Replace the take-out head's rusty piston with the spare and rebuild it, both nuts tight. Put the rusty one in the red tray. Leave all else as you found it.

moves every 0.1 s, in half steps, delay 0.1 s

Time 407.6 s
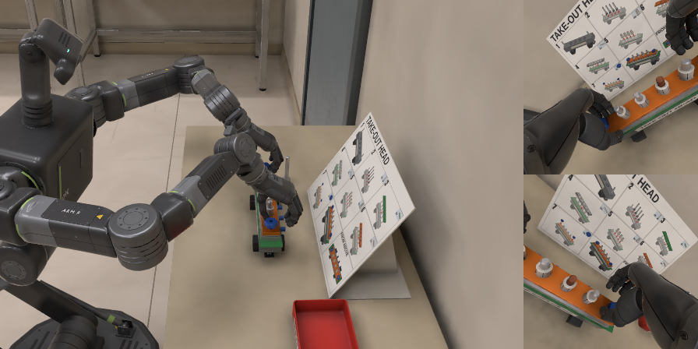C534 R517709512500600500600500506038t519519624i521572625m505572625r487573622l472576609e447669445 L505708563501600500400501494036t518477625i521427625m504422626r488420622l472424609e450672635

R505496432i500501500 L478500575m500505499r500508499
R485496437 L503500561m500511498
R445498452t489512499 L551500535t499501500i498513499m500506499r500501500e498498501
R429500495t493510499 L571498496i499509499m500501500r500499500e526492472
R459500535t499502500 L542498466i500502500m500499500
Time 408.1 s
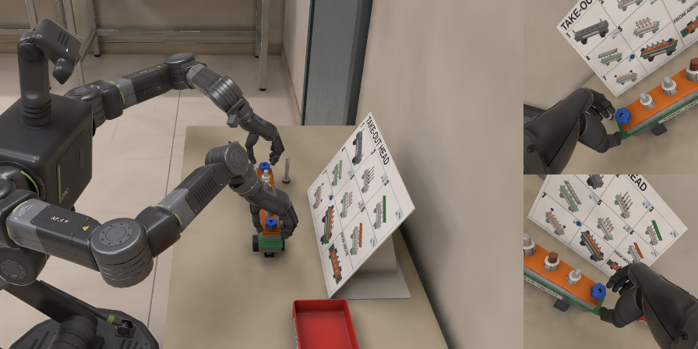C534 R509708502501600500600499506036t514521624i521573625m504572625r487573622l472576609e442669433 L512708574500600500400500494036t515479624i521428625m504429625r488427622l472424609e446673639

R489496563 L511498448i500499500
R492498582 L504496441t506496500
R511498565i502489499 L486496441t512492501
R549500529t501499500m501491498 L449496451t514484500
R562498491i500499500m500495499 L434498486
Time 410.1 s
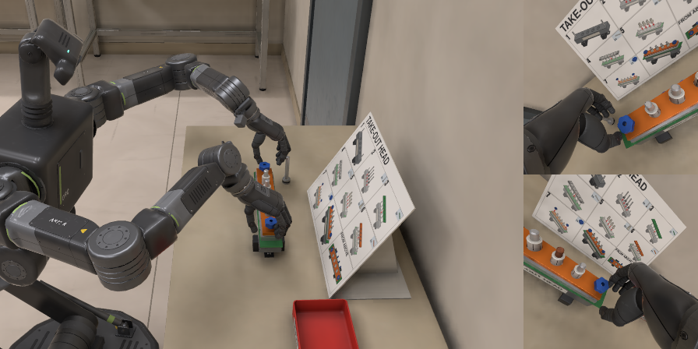C534 R508708502501600500600499505039t515521624i521577625m504573625r487573622l472576609e442669433 L513708573500600500400500494037t513480624i521427625m504427625r487427621l472424609e447673639

R495498573i500495500 L501498441
R496498578i501490500 L499496435t510498501
R528500547i500490499m502494499 L466494442t517491502e522494470
R562500510i500498500m501491499 L436496460t516484501e503492495
R552500471i500502500m500497500r501497499 L440498507t504494500e480496526
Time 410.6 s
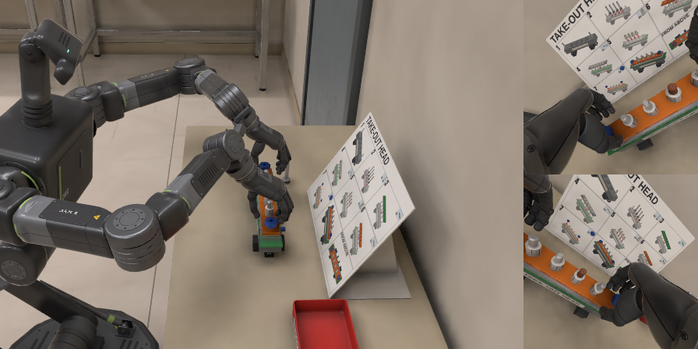C534 R514708514500600500600500506035t515521624i521570625m504573625r487574622l472576609e448668445 L508708561500600500400500494037t518479625i521427625m504427625r487426621l472424609e452672632

R519498452m500499500 L468498546t498499499e466502543
R504496438m500501500 L480498568t496502500r501508499e455504552
R500498433t492502499 L485500571t497502500m499508499r501507499
R466498442t489506499 L525500550i499508499m499510498r500501500
R431500470t488513499 L567500516t499500500i499513499m500503500
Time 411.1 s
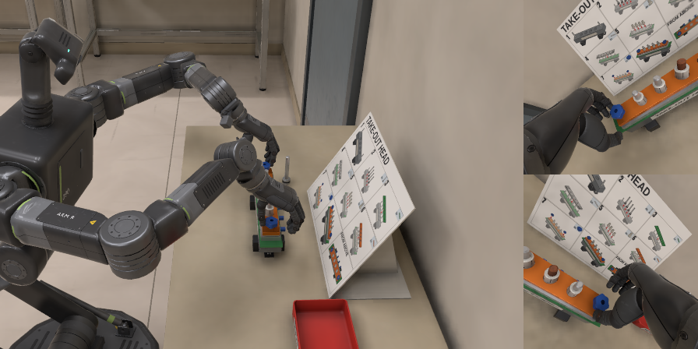C534 R515708503500600500600500506040t516518624i521573625m504573625r488573621l472576609e444669436 L505708574500600500400500494038t516479625i521425625m504428625r488428621l472424609e444673642

R439500516t497505500 L562498480i500504500m500499500
R477498549t500501500 L526498456i499500500m500499500
R493498575t502499500 L507498444i500498500m500499500
R498500576i502491499 L500496439t509495500
R528500544t501499500i501491499 L467496444t514488500e519492476
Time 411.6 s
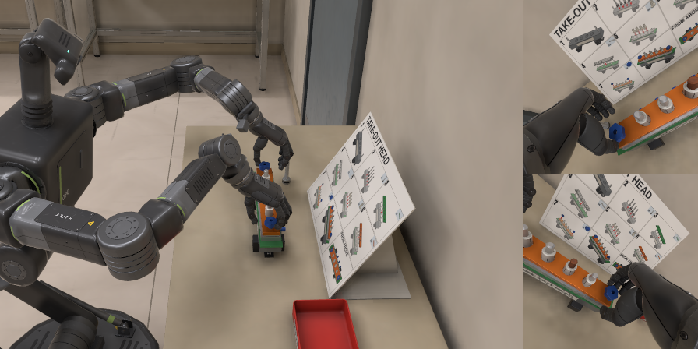C534 R509707513501600500600499506039t514521624i521574625m504578626r487578622l472576609e446668441 L513708566499600500400499494049t507491624i521427625m504427625r487427621l472424609e452673633

R561502506i500498500m500493499 L436496463t513483499e502490496
R553500470i500501500m500498500 L440496504t503494500
R519498452m500501500 L467496545t498500500
R504496441i500501500m500501500 L480498568t497503501
R500496433t492503500 L484500573m499508498r500507499
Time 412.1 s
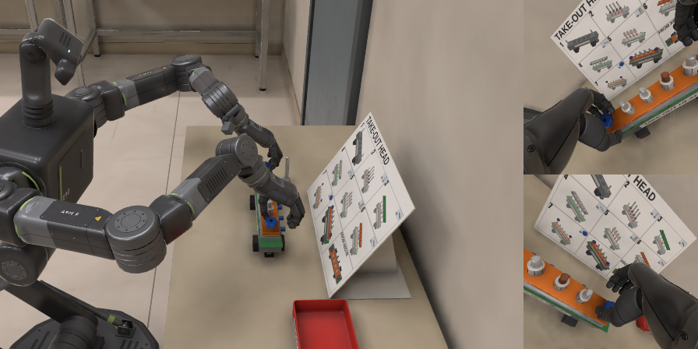C534 R517708508500600500600500507045t525513625i521573625m504573625r488573621l472576609e446668441 L505707568501600500400501494043t516478624i522420626m504420626r487426622l472424609e447672639

R467498444 L525502547t499502500i499508499m500509498r500502500
R431500475t493513499 L570500513i499512499m500502500r501500500
R441500517t499504499 L562498480i500504500r500499500
R477498552t501500500 L524498458i500500501e532492464
R493498575 L504498444i500498500
